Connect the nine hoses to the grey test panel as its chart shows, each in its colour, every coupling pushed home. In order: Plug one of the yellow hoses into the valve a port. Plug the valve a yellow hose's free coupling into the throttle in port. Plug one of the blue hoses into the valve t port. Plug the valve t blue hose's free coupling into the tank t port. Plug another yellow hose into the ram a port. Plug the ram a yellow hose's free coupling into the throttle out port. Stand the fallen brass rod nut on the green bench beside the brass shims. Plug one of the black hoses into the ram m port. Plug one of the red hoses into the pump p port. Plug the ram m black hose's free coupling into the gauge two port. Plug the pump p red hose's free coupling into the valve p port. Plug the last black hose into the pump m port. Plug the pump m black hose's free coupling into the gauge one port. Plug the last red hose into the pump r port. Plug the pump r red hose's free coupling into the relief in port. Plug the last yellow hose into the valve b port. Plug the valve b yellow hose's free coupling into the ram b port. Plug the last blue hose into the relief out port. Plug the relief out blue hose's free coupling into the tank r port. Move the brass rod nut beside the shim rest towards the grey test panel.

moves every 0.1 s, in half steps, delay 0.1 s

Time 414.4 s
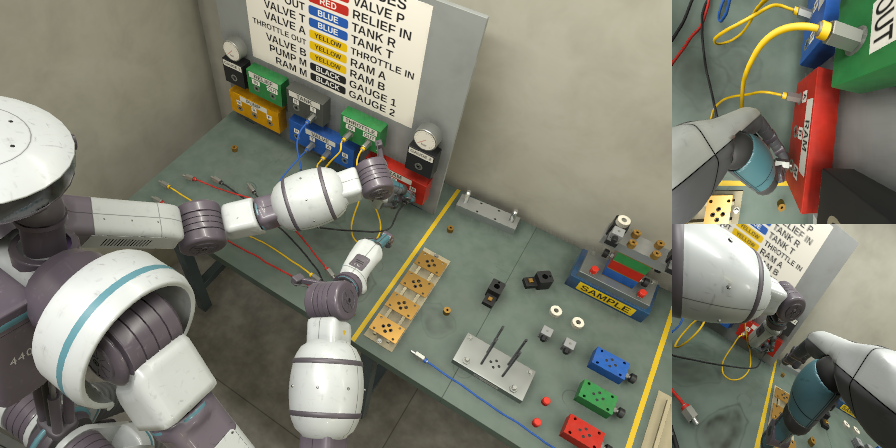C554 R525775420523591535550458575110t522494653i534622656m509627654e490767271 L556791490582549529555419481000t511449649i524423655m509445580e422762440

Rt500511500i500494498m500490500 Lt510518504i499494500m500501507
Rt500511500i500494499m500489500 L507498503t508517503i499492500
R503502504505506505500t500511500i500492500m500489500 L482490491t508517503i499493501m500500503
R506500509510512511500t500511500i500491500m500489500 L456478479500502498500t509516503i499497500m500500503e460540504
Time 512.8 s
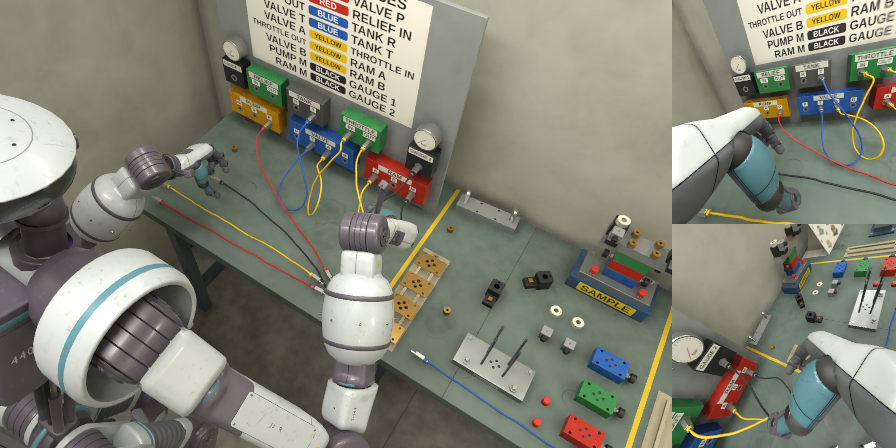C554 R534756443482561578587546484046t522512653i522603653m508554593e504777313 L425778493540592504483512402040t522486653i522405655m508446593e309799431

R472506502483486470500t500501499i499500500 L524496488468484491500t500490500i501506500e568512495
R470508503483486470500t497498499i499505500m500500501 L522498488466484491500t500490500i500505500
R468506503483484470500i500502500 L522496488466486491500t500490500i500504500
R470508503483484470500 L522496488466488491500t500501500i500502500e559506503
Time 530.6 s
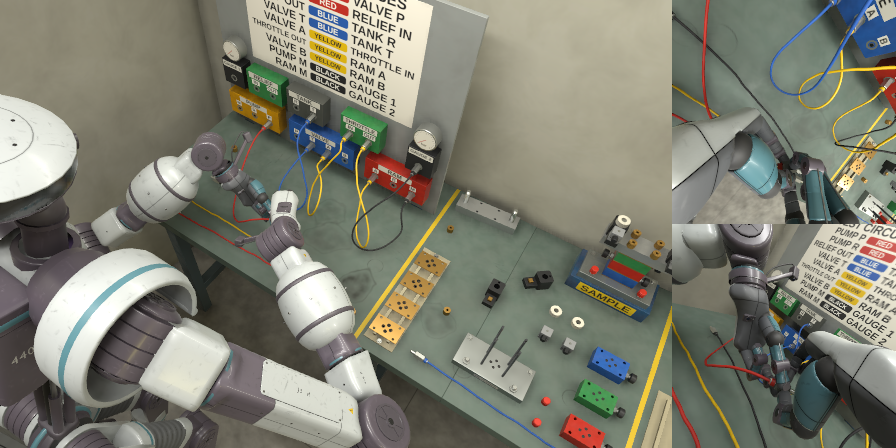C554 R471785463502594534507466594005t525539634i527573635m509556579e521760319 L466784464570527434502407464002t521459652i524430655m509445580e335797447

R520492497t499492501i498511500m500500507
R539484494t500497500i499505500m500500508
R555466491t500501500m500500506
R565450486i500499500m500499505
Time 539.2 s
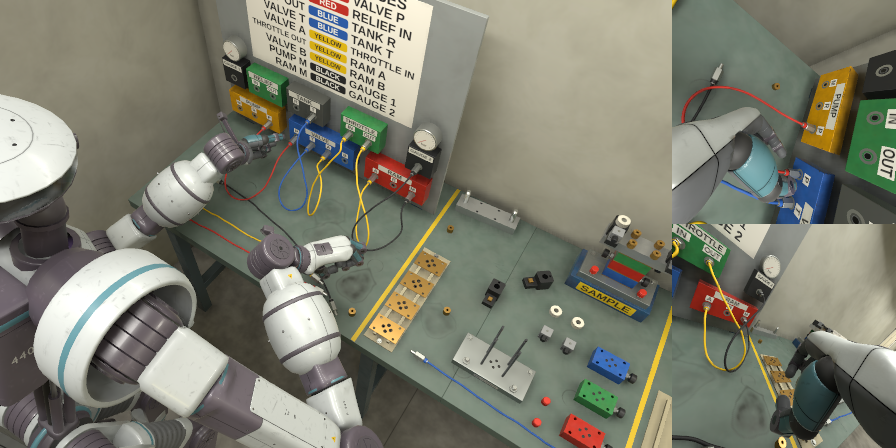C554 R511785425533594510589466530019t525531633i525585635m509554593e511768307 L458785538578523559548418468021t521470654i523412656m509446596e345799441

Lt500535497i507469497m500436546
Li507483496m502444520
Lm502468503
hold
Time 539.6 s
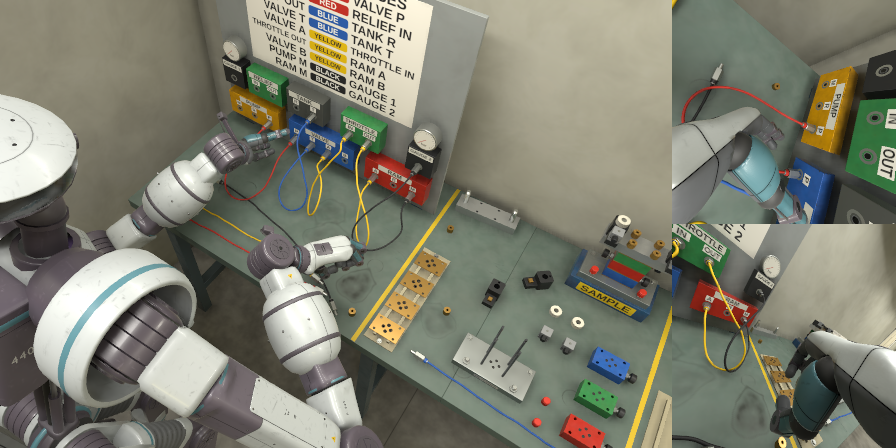C554 R511785425533594510589466530019t525531633i525585635m509554593e511768307 L458785538578523559548418468112t521511653i531374655m507384656e345799441

hold
L502502500t500494501i500499499m501501499
L504504501t500490501i500502499m501505499
L504506501t500488501i500504499m500508500
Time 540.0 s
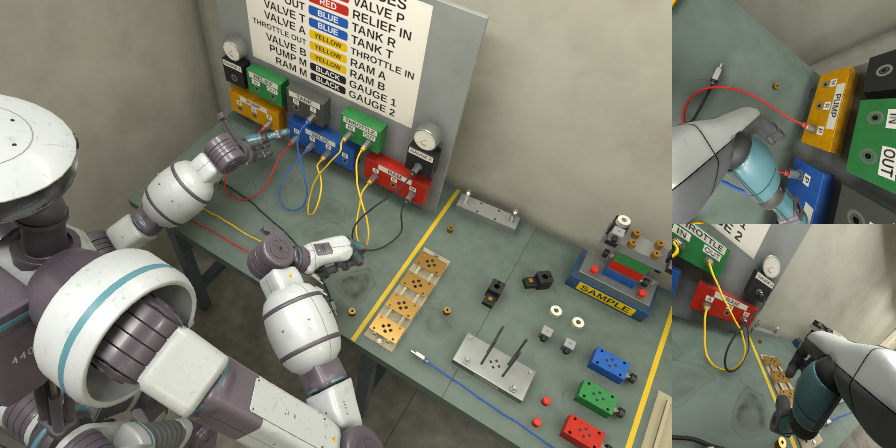C554 R511785425533594510589466530019t525531633i525585635m509554593e511768307 L459785538578523559548418468119t521512652i533376656m509371655e345799441

L504506499t500489500i500507499m500510500
L506506499t500489500i500508499m500511500
L506504499t500489500i500510500m500511500e497498505
L504504501t500489500i500510500m500511500e497498505
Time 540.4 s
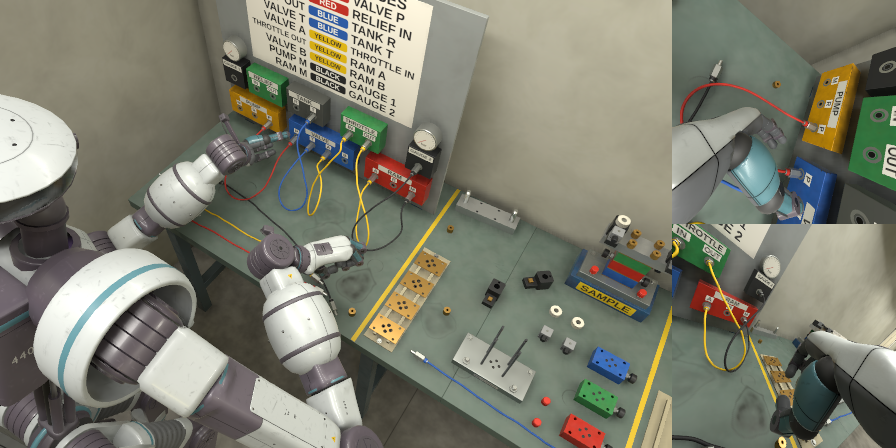C554 R511785425533594510589466530019t525531633i525585635m509554593e511768307 L460786538578523559548418468090t521496653i533386655m509384654e346799441

L504506501t500489500i500511500m500511500
L506506499t500489500i500511500m500511500
L506506499t500490500i500511500m500511500
L504506501t500491500i500510500m500511500
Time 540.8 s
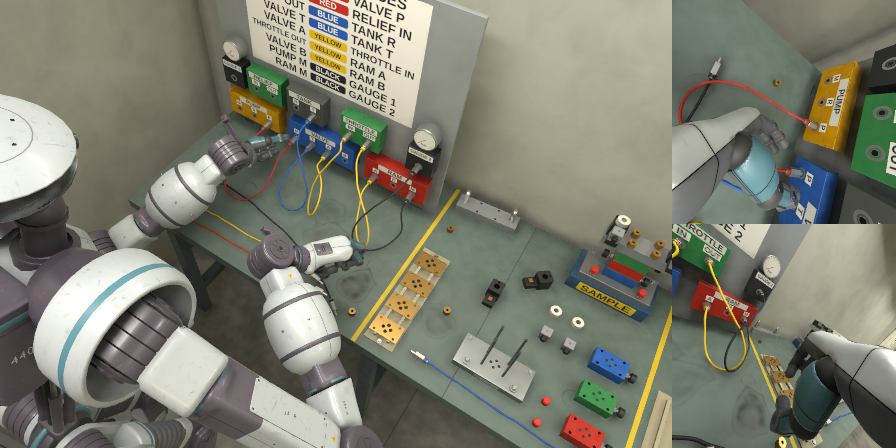C554 R511785425533594510589466530019t525531633i525585635m509554593e511768307 L461787538578523559548418468063t521482653i533400655m509398654e346799441

L504506501t500492500i500511500m500511500
L504504499t500493500i500505500m500506500
L504504499t500498500i500505500m500505500
Lt500498500m500504500
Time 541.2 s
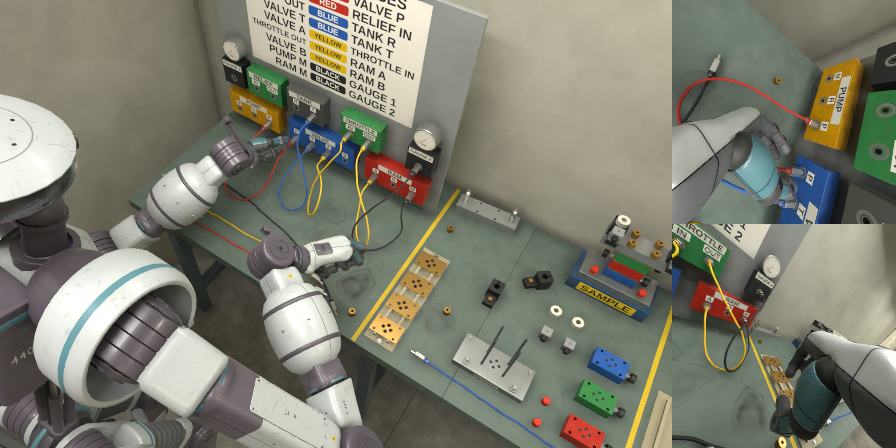C554 R511785426533594510589466530019t525531633i525585635m509554593e511768307 L462788538578523559548418468043t521473653i533410655m509409654e347799441

Lm500501500
L500500500t501491499i500505499m500504499
Lt500499500i500501500m500501500
Lt500494499i500503499m500504499
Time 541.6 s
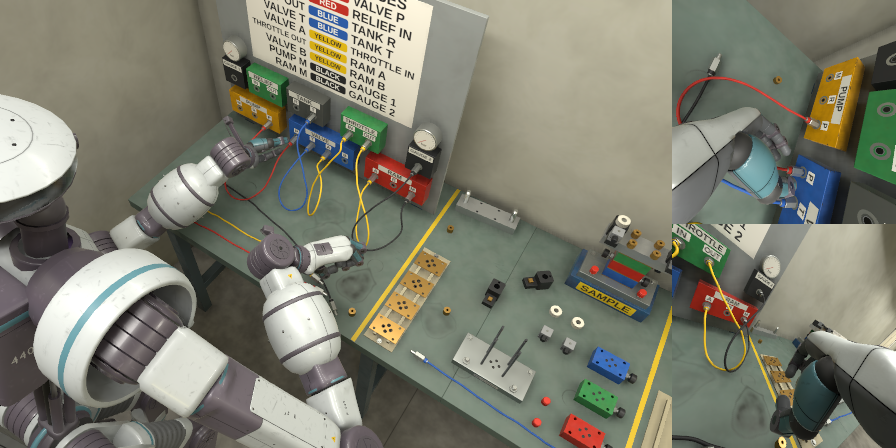C554 R511785425533594510589466530019t525531633i525585635m509554593e511768307 L462789538578523559548418468033t522468653i533415654m509414654e347799441

Lt499503500i500498500m500499500
hold
Lt500504501m500498501
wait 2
L515506506502502500500
L531510513504502501500
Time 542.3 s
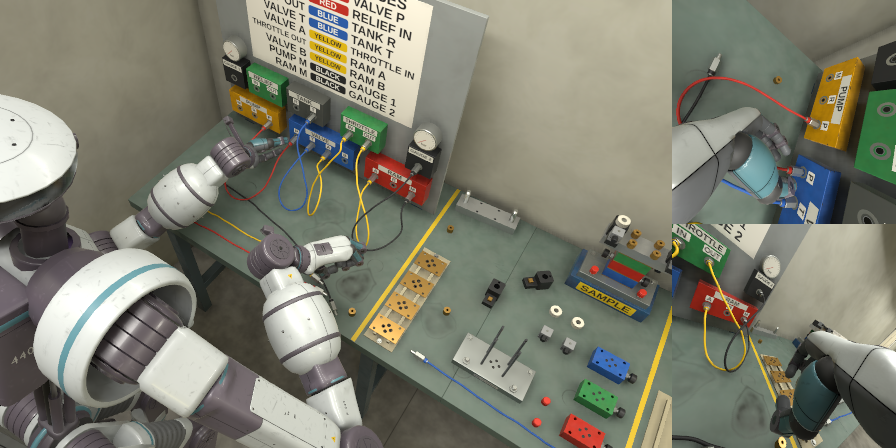C554 R511785425533594510589466530019t525531633i525585635m509554593e511768307 L462789538578523559548418468038t521471653i533413654m509413655e347799441

L533510517e523492517
L527506518
L514504512
hold
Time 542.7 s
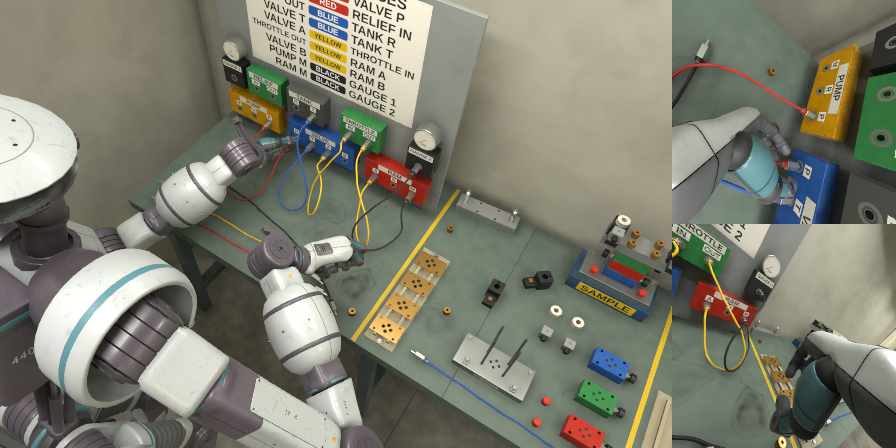C554 R511785425533594510589466530019t525531633i525585635m509554593e511769307 L468790542578522558548419466038t521471653i533413654m509413655e351797444

hold
hold
Lt500497500m500502500
Lt500494500i500503501m500505500
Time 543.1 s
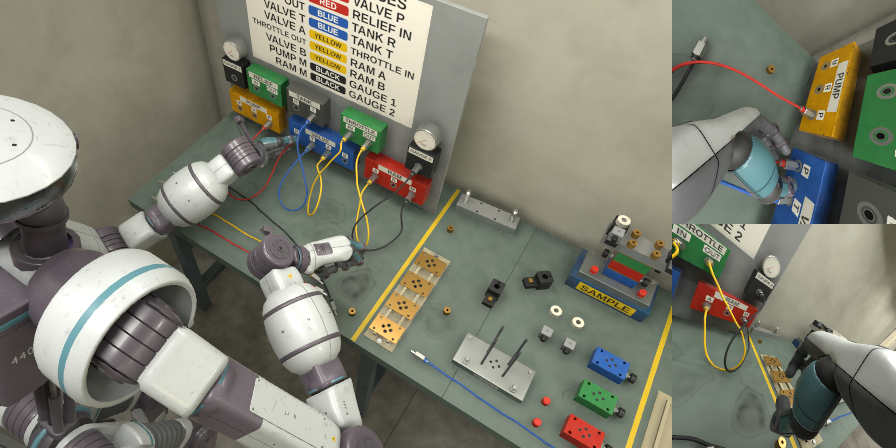C554 R510785425533594510589466530019t525531633i525585635m509554593e511769307 L468791542578522558548419466038t521471653i533413654m509413655e352797444

Lt500494500m500505500
Lt500495500i500505500m500505500
Lt500496500i500506500m500505500
Lt500496500i500506500m500505500
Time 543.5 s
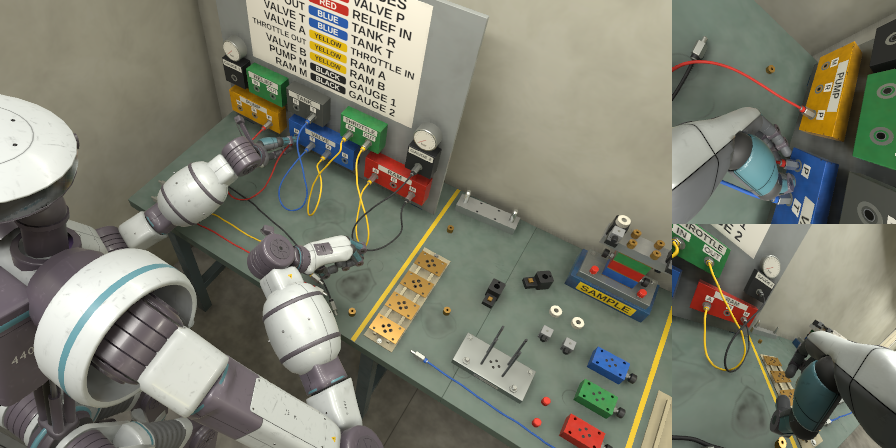C554 R511785425533594510589466530019t525531633i525585635m509554593e511769307 L469791542578522558548419466027t522465653i533417655m509418655e352797444

Lt500495500i500506500m500505500
Lt500495500i500507500m500505500
Lt500495500i500507500m500506500
Lt500495500i500501500m500506500
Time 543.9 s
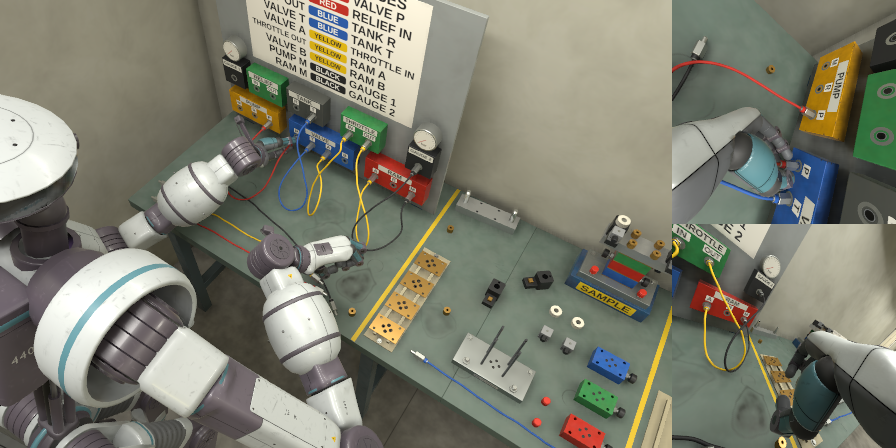C554 R511785426533594510589466530019t525531633i525585635m509554593e511769307 L469791542578522558548419466015t522459653i533424655m509424655e352797444

Lt500495500m500506500
Lt499495499i500498499m500506499
Lt499500499m500507499
Lt500493498i500505499m500504498
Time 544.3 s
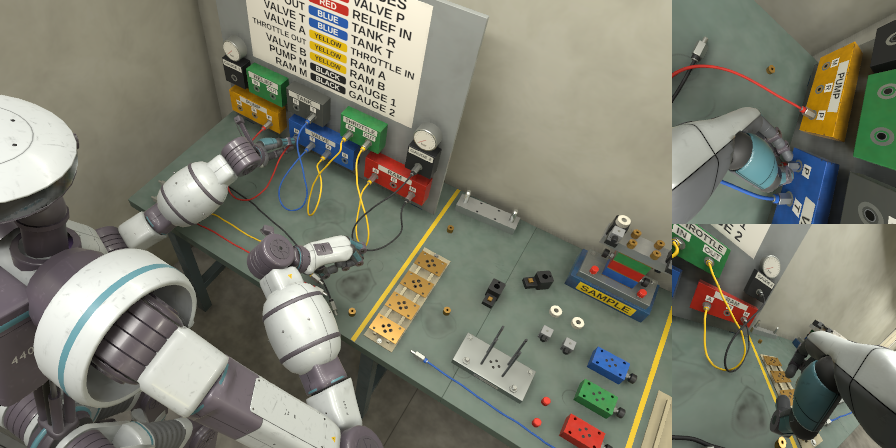C554 R511785425533594510589466530019t525531633i525585635m509554593e511769307 L468791542578522558548419467007t522455654i533425655m509429655e352797444

Lt502481493i499511497m499509495
Lt504469487i497517494m499513492
Lt504468486i497517494m499514492
Lt503473488i497515494m499512493
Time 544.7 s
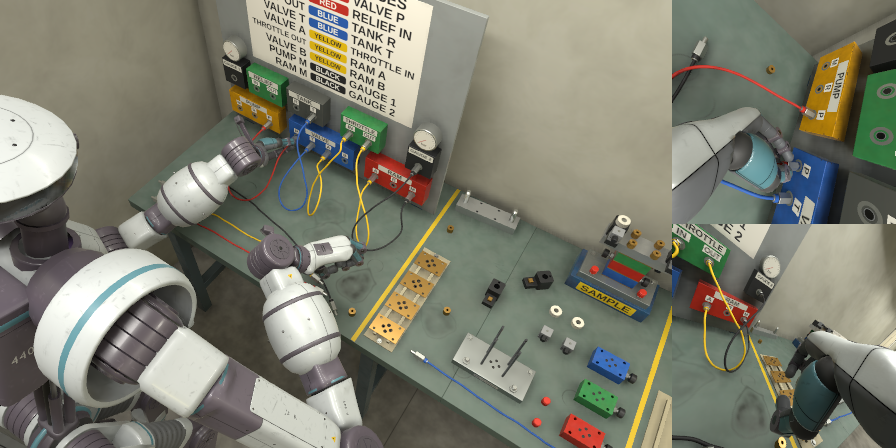C554 R511785425533594510589466530019t525531633i525585635m509554593e511769307 L468790542578522558548419466000t522450652i534428654m509434653e352797444

Lt503470486i497517493m498513493
hold
hold
Lt503472487
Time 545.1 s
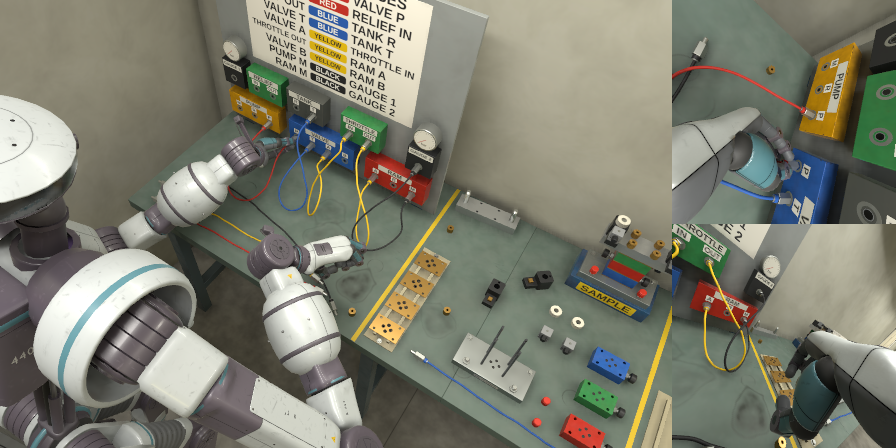C554 R510785425533594510589466530019t525531633i525585635m509554593e511769307 L468790542578522559548419466000t523448651i536427654m509436652e352797444

L505502503
L507502505
L507502507
L508502509500502502500
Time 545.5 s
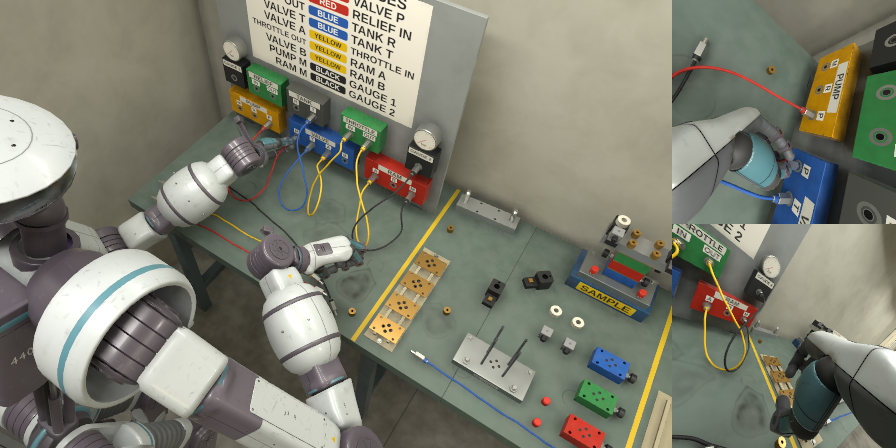C554 R510785425533594510589465530019t525531633i525585635m509554593e511769307 L468790542578522559548419467000t523446651i536427655m508441649e352797444

L509502509506502511500
L512502510513502518500
L514502510516500522500
L514502512513500520500e509488521
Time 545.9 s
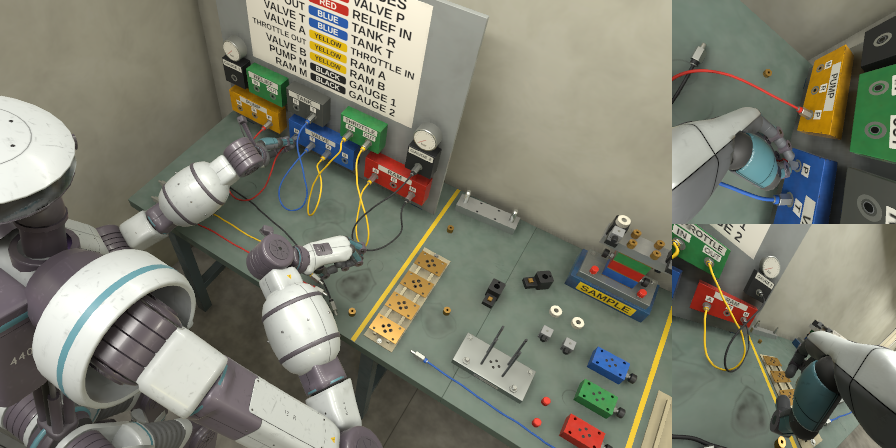C554 R510785425533594510589465530019t525531633i525585635m509554593e511769307 L468790542577524559552423464000t523446651i536427655m508442649e353797445

L512502514503500504500e506492513
L511504517489500483500e502498500
L511504518484502474500
L511506520481502473500
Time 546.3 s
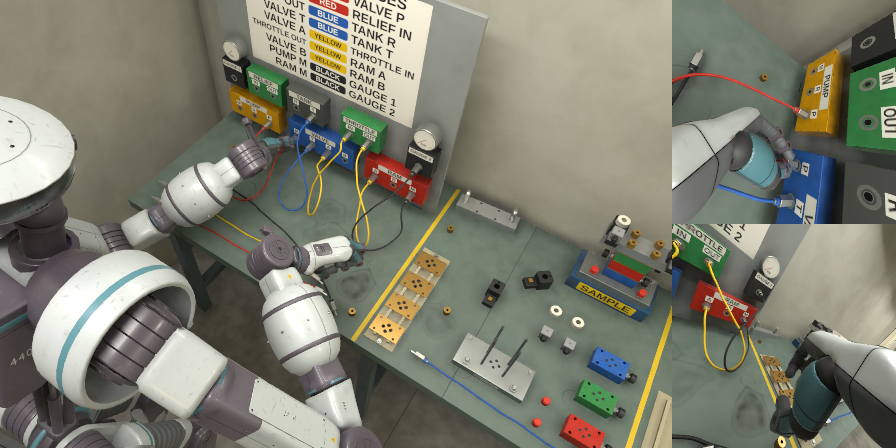C554 R510785425533594511589465530019t525531633i525585635m509554593e511768307 L469790542576526560556426462000t522446651i536427654m508442649e353796446

L511506520482502475500
L514506522485502480500
L516504522497500496500
L520504521512500514500e512488524
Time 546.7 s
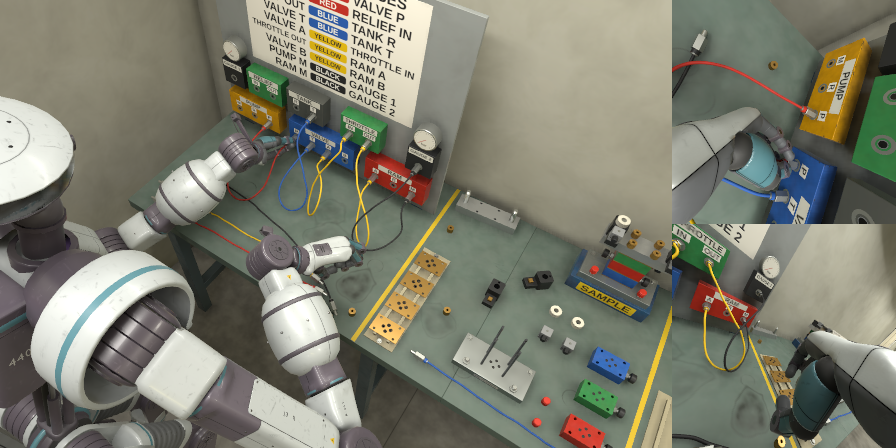C554 R510785425533594511589465530019t525531633i525585635m509554593e511768307 L469790543580519557541414471000t522446651i536427654m508442648e353797443

L522504523518502525500
L522504525518502523500
L521506527505502505500t503475488i494517494m500503499
L516504526494502489500t502478491i495516495m500502500
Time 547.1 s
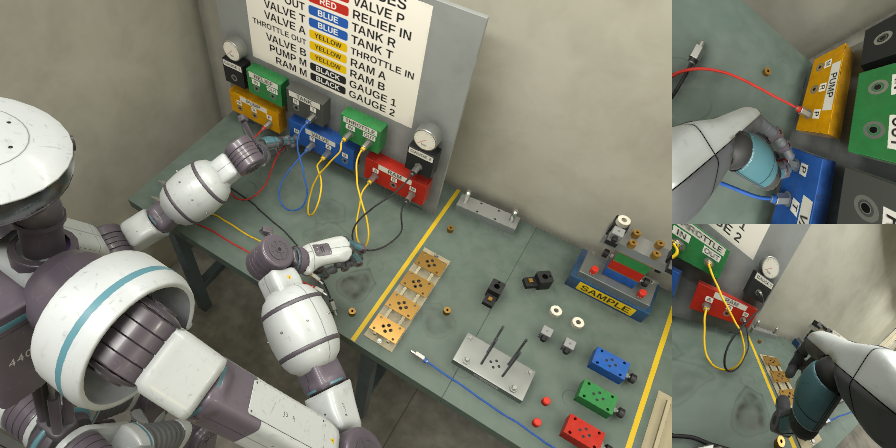C554 R510785425533594511589465530019t525531633i525585635m509554593e511769307 L470790543577525559553423464000t522446651i537427654m508443648e354796446

L514502526492502489500t502483493i495514496m500500501
Lt501487495i496512496m500498502
L516504526500502498500t501491497i496510497m501496503
Lt500495499i497508498m501494504
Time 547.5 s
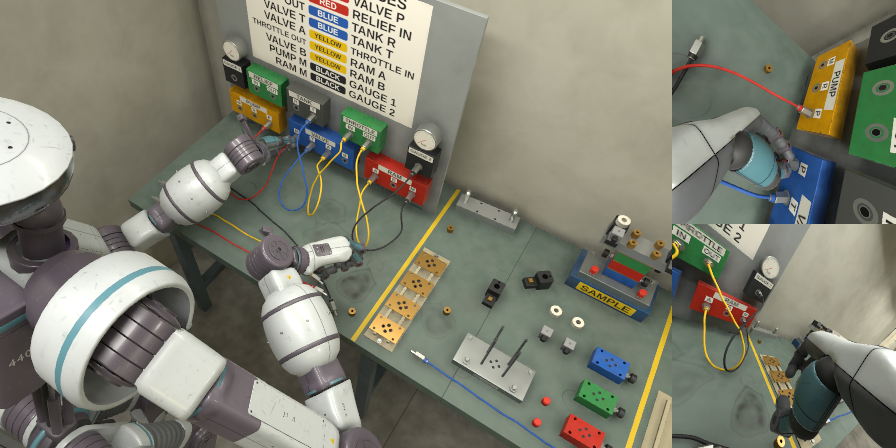C554 R510784425533594511589465530019t525531633i525585635m509554593e511768307 L470790543578523559549420466000t522446651i536427655m507443648e354796445

Lt500500501i497505499m501492505
L516504524
L511504518
L506504509e495496509
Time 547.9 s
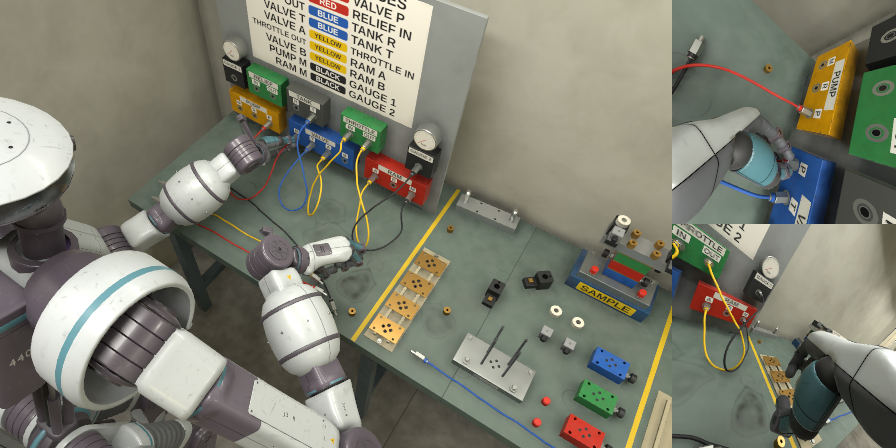C554 R510784425533594511589465530019t525531633i525585635m509554593e511768307 L470790543578523559549420466000t523448652i536426655m507443649e354797444

L501504504t499498499i497507499
L498506498i497507498m501493504
L497504496t499498499m501494504
hold
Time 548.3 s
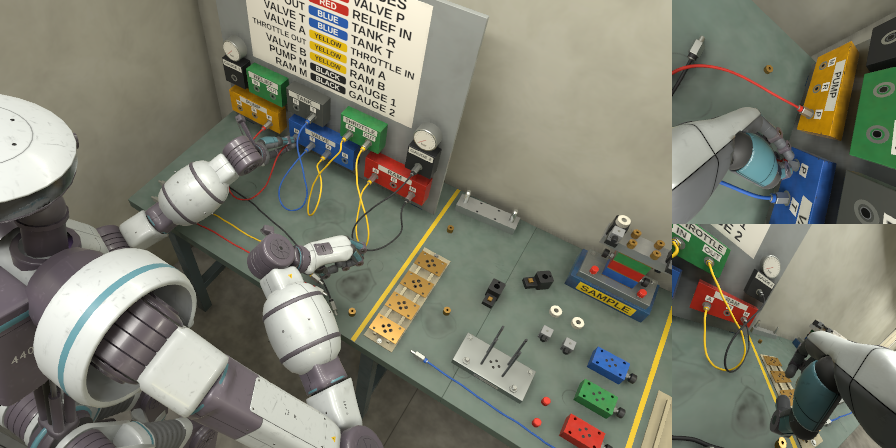C554 R511785426533594510589466530019t525531633i525585635m509554593e511768307 L469790543578522559548419466000t523448652i536425656m508441650e353797444

hold
Rt500502500i500498500
Lt498503500i498504498m501490503
Rt500505498i501495498m500500497 Lt498513501i499498499m501482504
Rt499500500i500499500m500500501 Lt498519501i498493499m501480503
Rt499500500i500501500m500500501 Li498494499m501478504
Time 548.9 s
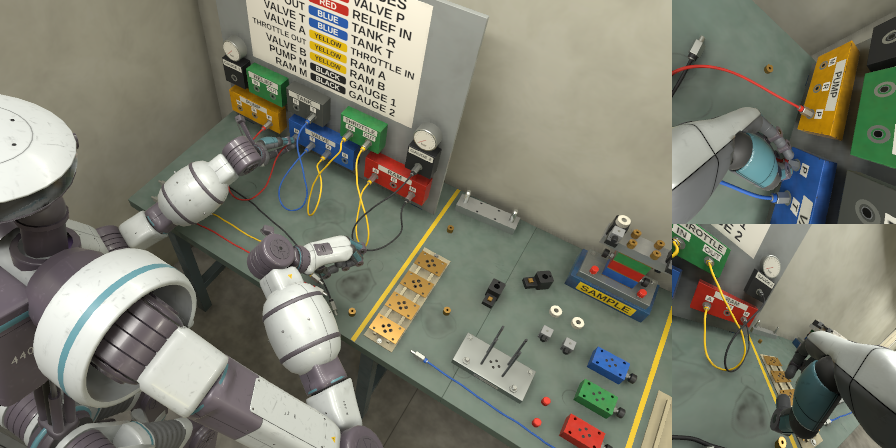C554 R511785425533594510589466530015t525533633i526583635m509554592e511768307 L469790543578522558548419466000t523451652i536423656m508437651e352797444

R500500500 L496500501i498495499m501483502
R497504494499500506500 L481490497m500494500
R494510485496500513500 L462480490i500499500m500500499
R490514477493500521500 L440470479498506500500i500501500m500503500e441504501
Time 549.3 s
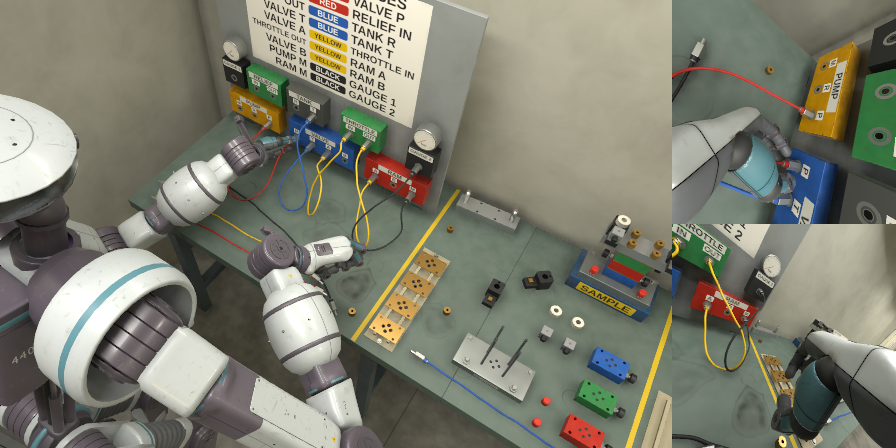C554 R510785425532594510589466530015t524533633i526583635m509554593e511768307 L468790542578522558548419466030t521466653i533417654m509415655e351797444

R487522470492500526500 L426466469496516503500e428508493
R486536464490500528500 L420466458496526503500e414506492
R483552460490500528500 L423470448494534503500e397498500
R484564464495500521500 L424468445495536505500e386486512
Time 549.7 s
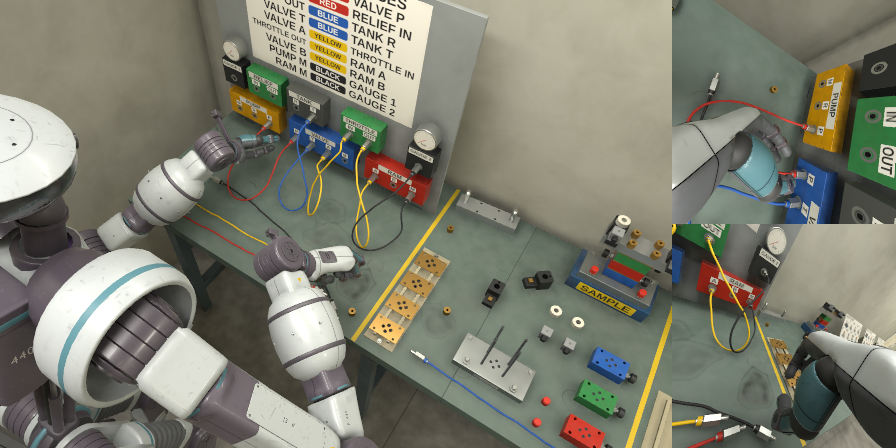C554 R507791419514599504594485532015t524533633i526584635m509554593e510767301 L453784535584524549546419463030t521467653i533417654m509417654e337799442

R485568468498500512500 L427468447495538505500e390478520
R488558478 L439464451493538505500e405472527
R492540487 L458456456493538505500e429468538
R497520494 L486446466493538505500e462462553
